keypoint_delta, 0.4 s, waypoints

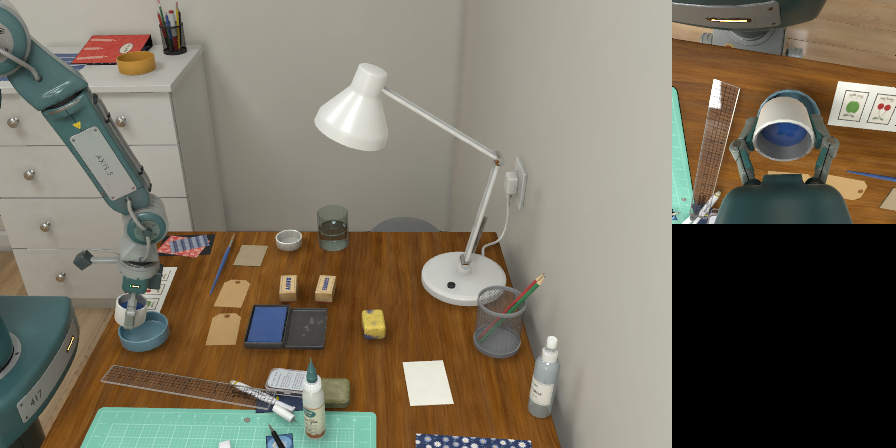R -391 728 914, -29 96 -4, -14 0 99, 53. Base. Camera 790, -2 52 86, 100 3 0

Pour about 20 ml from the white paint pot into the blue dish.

R497506502486497505488497494 B500501500
